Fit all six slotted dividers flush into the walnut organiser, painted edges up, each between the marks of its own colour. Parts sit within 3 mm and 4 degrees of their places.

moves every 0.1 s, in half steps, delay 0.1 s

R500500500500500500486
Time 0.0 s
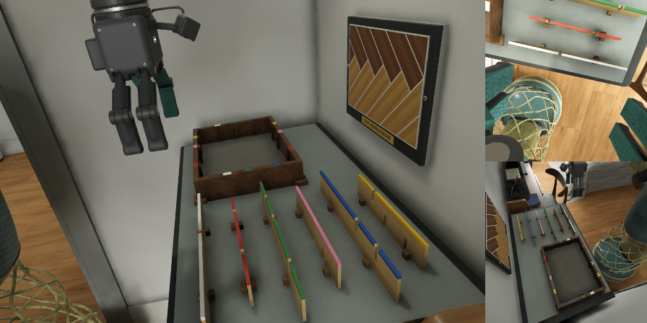C527 R464535354500600500506500400112e391448264

R504500502500494500500
R510500502500486500473
R522500505500472500500
R536500506500456500487
R548500507500440500500e546536498
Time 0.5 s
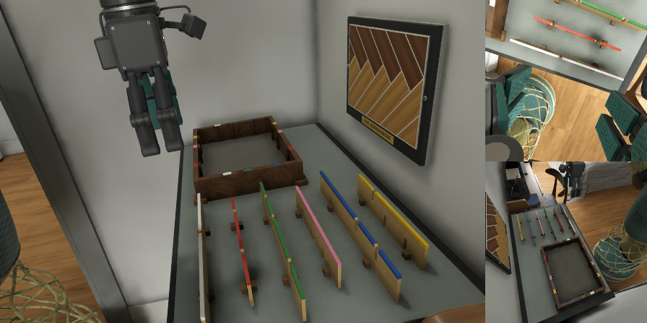C527 R468535354500600500523500403082e393449264

R556502508500428500483e553544497
R562508508500424500500e557546502
R563518510499422498484e556546505
R562538511500422497500e559550508
R560560509500422500490e559556508
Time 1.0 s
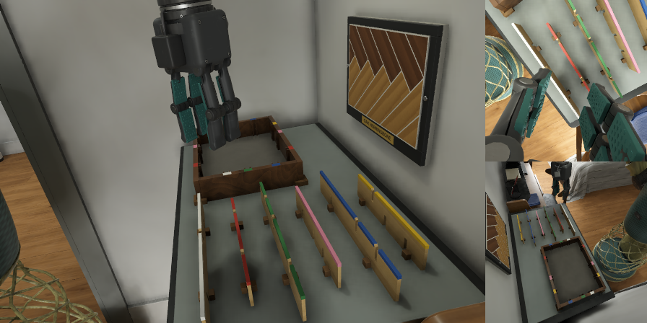C527 R484538356500600500580500440043e408461264

R559576508500424500500e560562509
R560586509502424499500e559566511
R552586509502434499500e550560510
R538582505500450497500e540552508
R524566503500468497500e528538505
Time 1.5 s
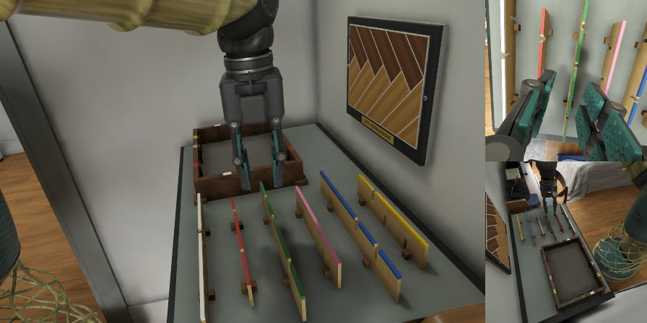C527 R499559358499600500600501502035e424477267

R511546504500484500500e517522504
R503524503e507510502
Re502504499
R498500501500500497500
hold
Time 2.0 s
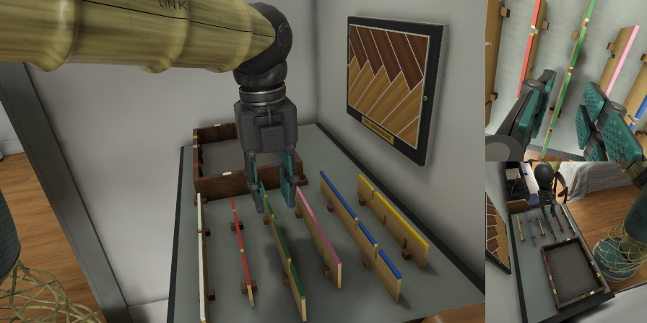C527 R502568359499600500599501514035e428483268

R498500501500500500500
R499512498
R500530497
R500548494
R502562493e513526497
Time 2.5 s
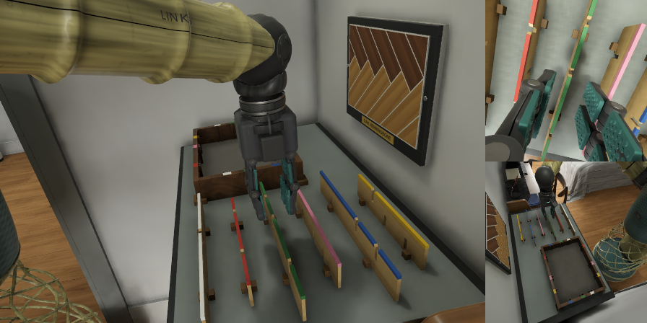C527 R502573358500600500599500514035e429484268

R502558496e513528497
R500544500e510520499
R498524501
R498508501
hold
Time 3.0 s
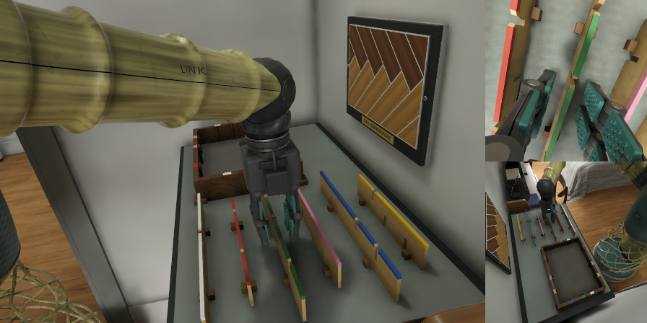C527 R502584357500600500599500514035e432490268

R500500500
R500500500500500500465
hold
hold
hold
hold
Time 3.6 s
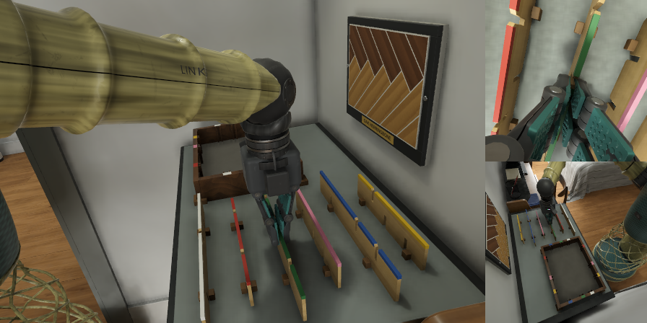C527 R502584357500600500599500514004e432490268

hold
R498476501
R498450504
R496424514e487472503
R495414528e490468513
R491432552e501466536
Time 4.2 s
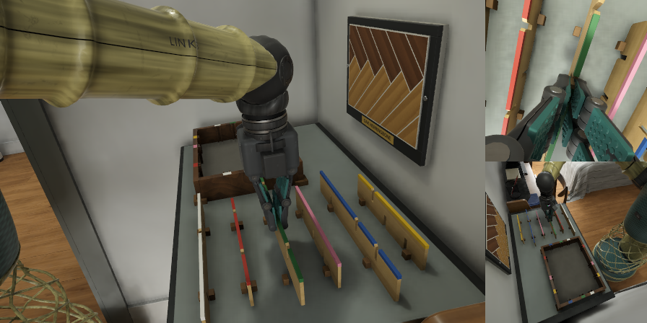C527 R501575358500600500599500514004e430486268

R486458577e514472554
R483482601e526480572
R479496615e531484584
R478500623499500498500e530488592
R478500623e529490596
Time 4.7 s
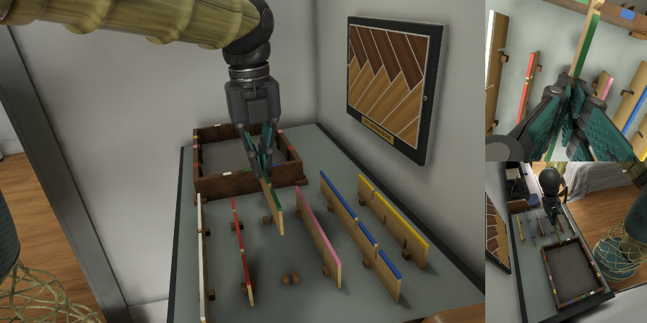C527 R498565381499600499599501514004e434478284

R478500623500500500500e526492596
R477498621e523494599
R476500624500500500500e520498601
R478500623e515502602
R478502617e511504600
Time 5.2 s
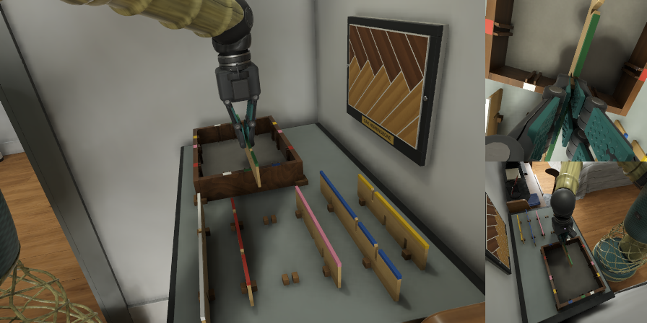C527 R492564414500600498599501513004e441476312

R479502606e508506590
R484506584e506508573
R489514562e505510556
R494518534e506510532
R496514514e503506513
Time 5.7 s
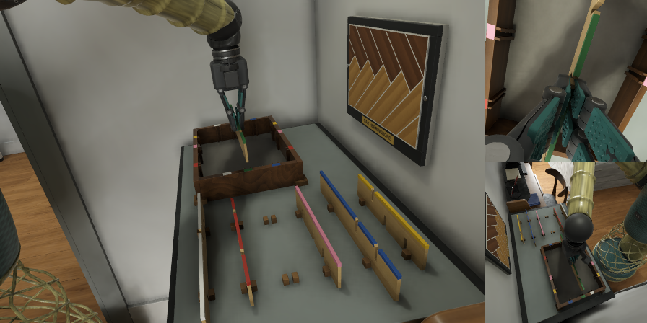C527 R487566441500600498599501513004e443478335

R498506504500500500500e503504503
hold
hold
hold
R502500499
R502502499
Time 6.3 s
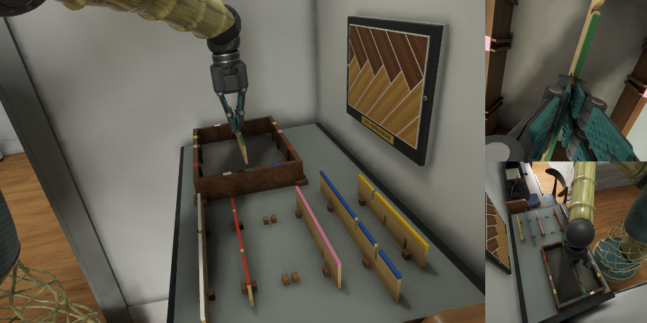C527 R487568443500600498599501514004e443479337

R500508500
R500512500
R498508501
R500502503502500499500
R498502501
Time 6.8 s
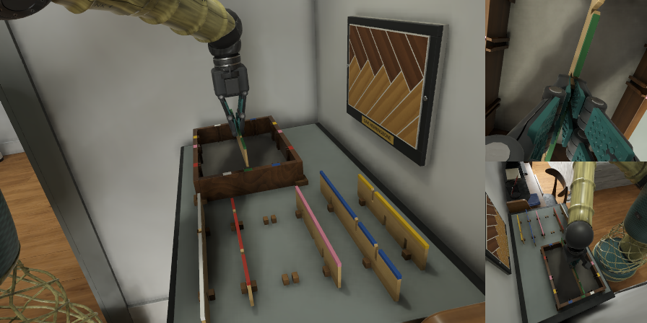C527 R487570443500600498599501513004e444480337

R499504498503500500500
R500510500
R500514500
R500522500
R499528498
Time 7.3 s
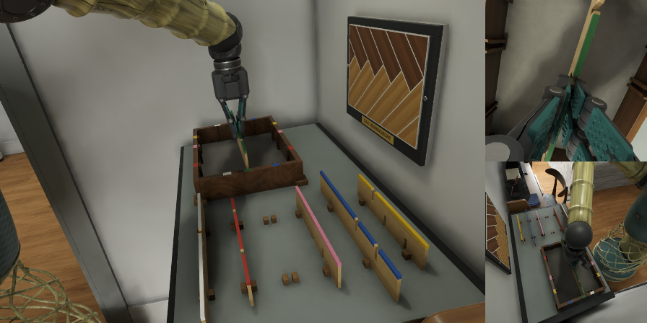C527 R487572443500600499599500513004e444481336

R499532498e509518498
R500530500
R500526500
R500520500
R500512500
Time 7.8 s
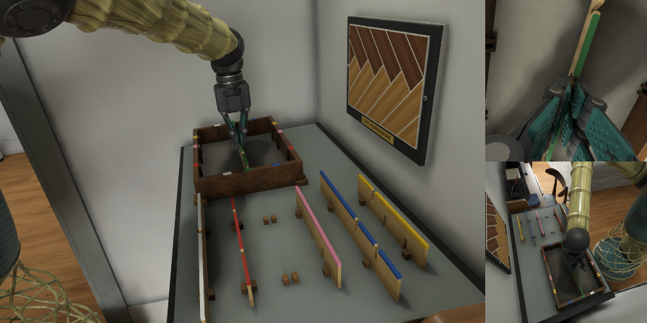C527 R487580442500600499599500513004e446485337

R500506500
hold
R500502500
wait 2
R498502501500500500529
hold
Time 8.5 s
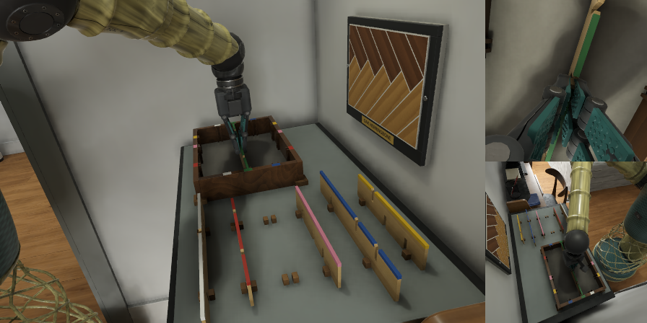C527 R487582442500600500599500513004e447486337

hold
hold
hold
hold
R502486499
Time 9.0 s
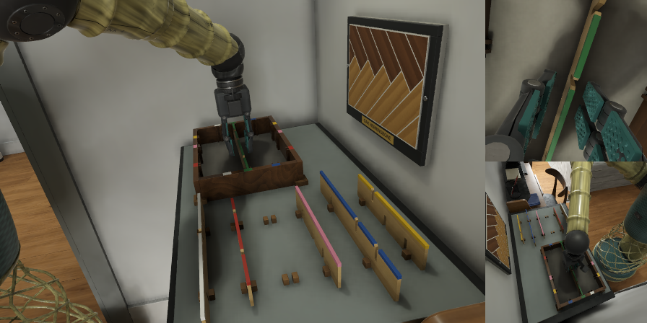C527 R487583442500600500599500513035e447486337

R499466496
R499448483e491478476
R499442462e488474458
R499456433e486474436
R497480409e486480415
